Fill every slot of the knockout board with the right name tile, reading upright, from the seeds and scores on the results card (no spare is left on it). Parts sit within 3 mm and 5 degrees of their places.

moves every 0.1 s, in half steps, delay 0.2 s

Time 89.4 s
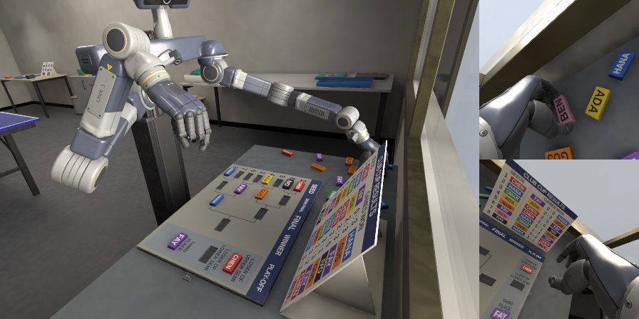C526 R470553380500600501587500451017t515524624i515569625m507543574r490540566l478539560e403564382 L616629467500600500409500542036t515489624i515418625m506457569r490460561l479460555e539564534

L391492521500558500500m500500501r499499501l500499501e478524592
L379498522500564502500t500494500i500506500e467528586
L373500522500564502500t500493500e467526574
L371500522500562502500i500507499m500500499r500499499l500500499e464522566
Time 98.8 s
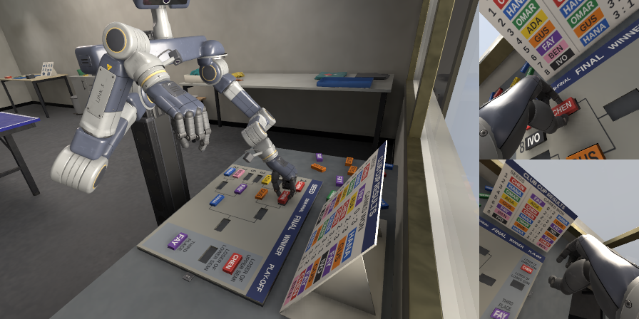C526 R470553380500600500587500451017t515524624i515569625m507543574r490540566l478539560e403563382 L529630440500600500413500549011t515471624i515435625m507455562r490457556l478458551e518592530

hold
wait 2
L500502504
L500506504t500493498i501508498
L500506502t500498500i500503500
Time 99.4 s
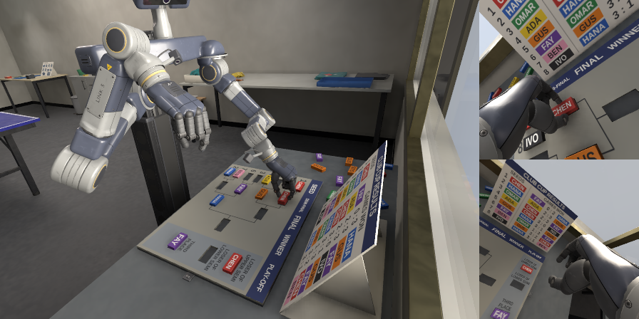C526 R470553380500600500587500451017t515524624i515569625m507543574r490540566l478539560e403563382 L529631439500600500413500549011t515471624i515435625m507455562r490457556l478458551e518592530

L500506502t500501500i500499500
Lt500502500i500498500
Lt500503500i500497500
Li500497500
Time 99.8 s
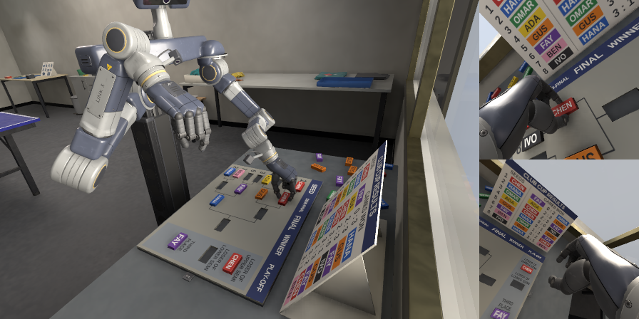C526 R470553380500600500587500451017t515524624i515569625m507543574r490540566l478539560e403563382 L529632439500600500413500549012t515472624i515434626m507455562r490457556l478458551e517592531

hold
hold
L498484502i500498500
L502470504t500502500i500496500
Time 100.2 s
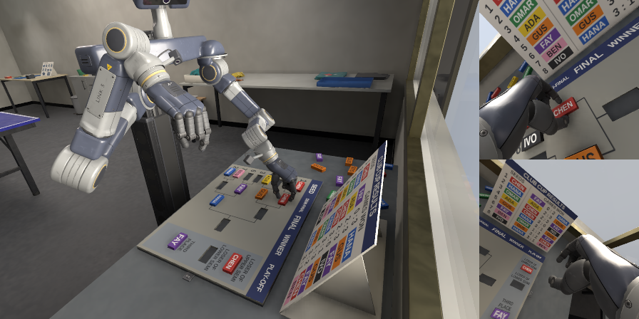C526 R470553380500600500587500451017t515524624i515569625m507543574r490540566l478539560e403564382 L529633439500600500413500549016t515475624i515432625m507455562r490457556l478458551e517593531

L517472513t500502500i500498500m500501504r500502504l501502502
L538482526500502500500t500502500m500501506r500501503l501503503e516490523
L564490534500506500500m500500507r500502506l500502505
L589496536500508500500m500500506r500501505
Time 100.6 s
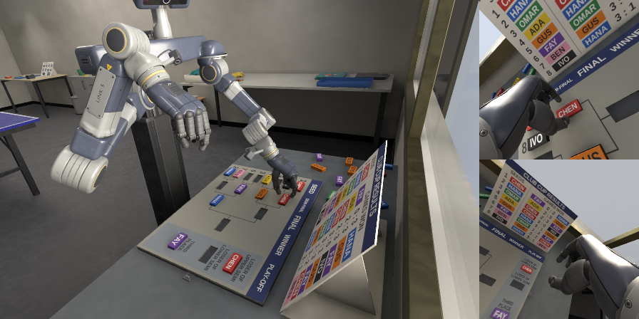C526 R470553380500600501587500451017t515524624i515569625m507543574r490540566l478539560e403564382 L531628440500600500413500549019t515476624i515428625m507456564r490458557l478459552e518592531

L610500527500508500500m500500505r500500504
L619500512500510500500m500500502r500500502l501500502e531468514
L608500497500508500500m499500502r500500502e534462494
L589502484500506500500l501500502e529466478
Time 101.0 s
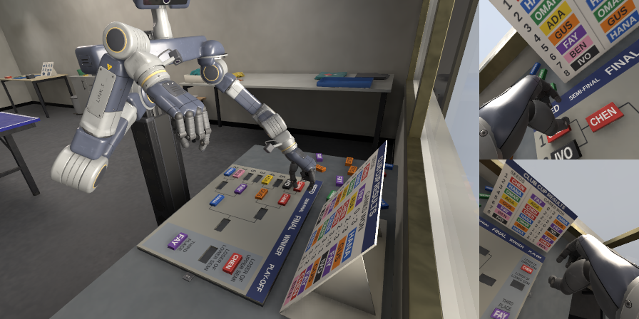C526 R470553380500600500587500451017t515524624i515569625m507543574r490540566l478539560e403564381 L549627447500600500416500554020t514477624i515428625m507456572r490459563l478461556e522589539

L563508482498504500500r500500502l500500502
L539510485498504498500m500500501
L518506493
hold
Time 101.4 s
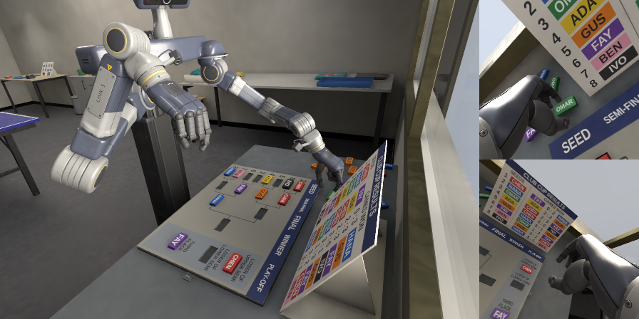C526 R471553380500600500587500451017t515524624i515569625m507543574r490540566l478539560e403564382 L570629444499600500419499558020t514477624i515428625m506457574r490459565l479461559e528582536

hold
hold
L498516502
L500530502
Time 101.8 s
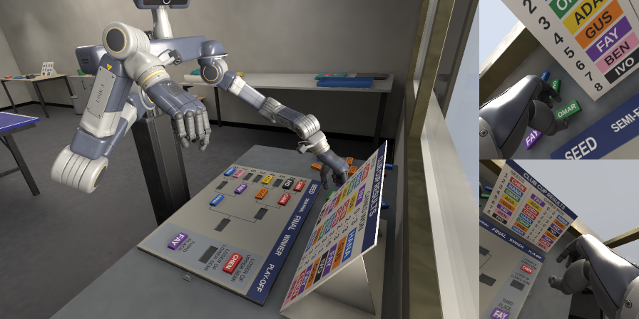C526 R470553380500600500587500451017t515524624i515569625m507543574r490540566l478539560e403564381 L572629443500600500419500559020t514477624i515428625m506457574r490459566l478461560e529581535

L500526502t501495499i501505499m500500499r500500499
L500516502t501497500i500503500m500499500r500501500
Lt500496500i499504500m500500501
Li499503501m500500501
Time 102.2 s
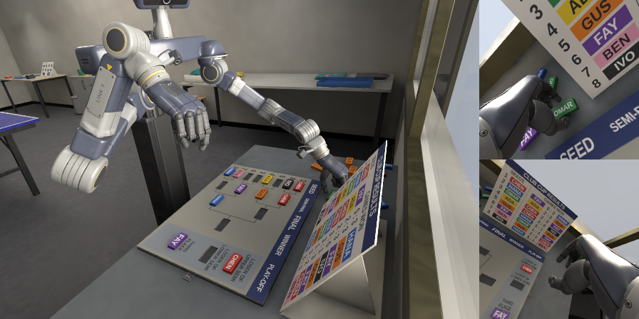C526 R470553380500600500587500451017t515524624i515569625m507543574r490540566l478539560e403564381 L572634443500600500419500559018t515476624i515429625m506457574r490459566l478461560e527583535

Lt500497500i500504500
Lt501496499i501505499m500500499r500500499
Lt501490498i502510497m500500497r500500497l501499498
L498496502t501486496i502514496
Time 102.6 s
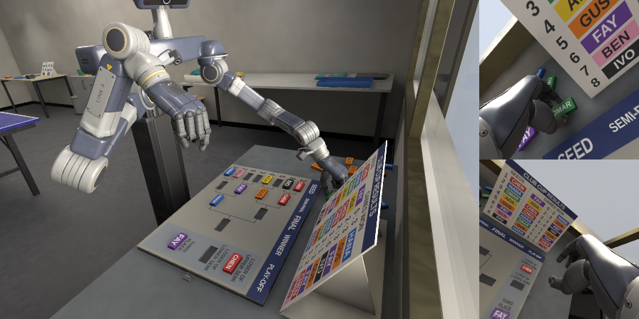C526 R470553380500600500587500451017t515524624i515569625m507543574r490540566l478539560e403564381 L572635443500600500419500559013t515473624i515433626m506457574r490460566l478461560e527583534

L498480502m500500497r500500497l501500497
L496464504t501486496m500500497r500500497l500500498
L481462509500498500500m500500497r500500497l500500498e507492510
L461470515m500500497r500500497l500500498e499502518
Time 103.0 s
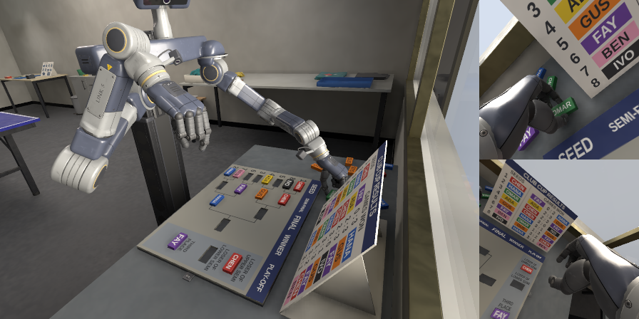C526 R470553380500600500587500451017t515524624i515569625m507543574r490540566l478539560e403564381 L572634443500600500419500559010t515471624i516435625m506457571r490460563l479460557e527583535

L435482518500498500500e487516523
L413490520500496500500m500500497r500499497l500499498e479526521
L397496517500496500500
L387500513500496502500m500500497l500499498
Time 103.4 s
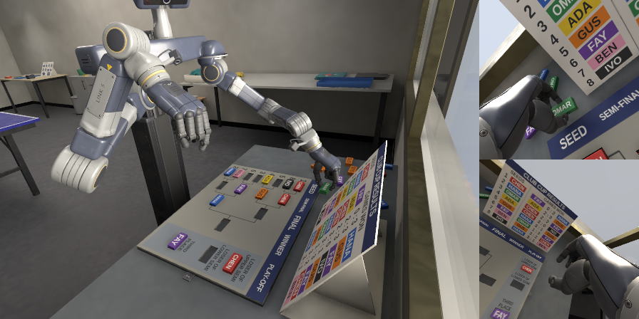C526 R470553380500600501587500451017t515524624i515569625m507543574r490540566l478539560e403564382 L564627445500600500418500558010t515471624i515435625m506456568r490460560l479460555e527584539

L383500516502494502500r500499498l500499498e468532502
L381500520502494500500e468528500
L386500531500496500500m500499499r499499499e462530508
L393500545500496500500e457532519
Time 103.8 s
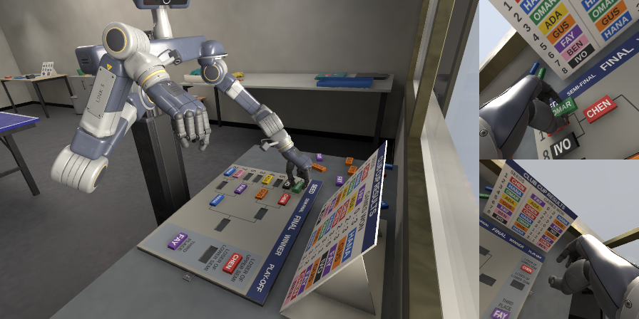C526 R470553380500600500587500451017t515524624i515569625m507543574r490540566l478539560e403564381 L540627449500600500416500555010t515471624i515435625m506456564r490459557l478459552e520592541

L406500568502496500500e452532539
L423500585502496502500m500499499r500498499e452524561
L448502588500496502500e467508572
L469506580e489490573
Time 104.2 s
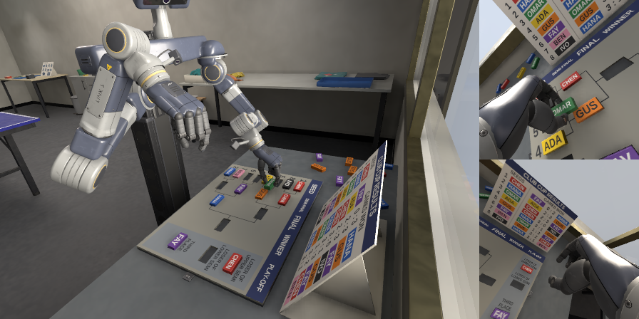C526 R470553380500600501587500451017t515524624i515569625m507543574r490540566l478539560e403564382 L519627456501600499415501552010t515471624i515435625m506456563r490458556l478458551e510599547

L482512565502498500500e504480562
L491516549
L496518532
L497516520502500502500
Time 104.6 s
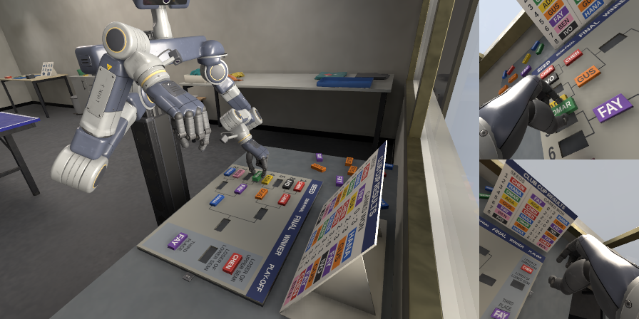C526 R470553380500600501587500451017t515524624i515569625m507543574r490540566l478539560e403564382 L508628475500600499413501549011t515471624i515435625m506455562r490457555l478458551e506598562

L497510510
hold
hold
L500498502
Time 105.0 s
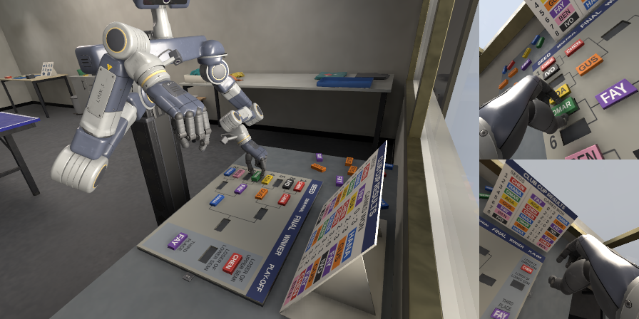C526 R470553380500600501587500451017t515524624i515569625m507543574r490540566l478539560e403564382 L507631480500600500413500549011t515471624i515435625m506455562r490457555l478458551e508595567

hold
hold
hold
L500498502
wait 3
L500500500500498500500
L498502500
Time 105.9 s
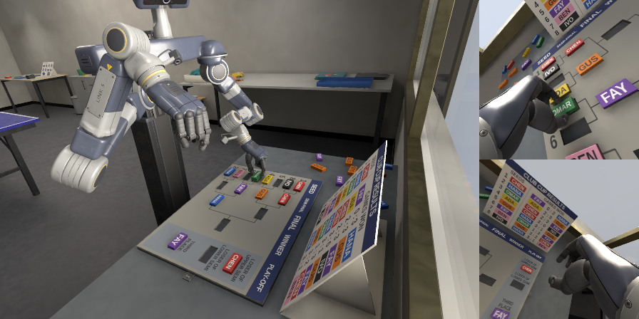C526 R470553380500600500587500451017t515524624i515569625m507543574r490540566l478539560e403564382 L508631480500600500413500549011t515471624i515435625m506455562r490457555l478458551e508595567

L498506500
L500506502t501490498i501510498
L500506502t500497499i500503499
L498504502t500501500i500499500
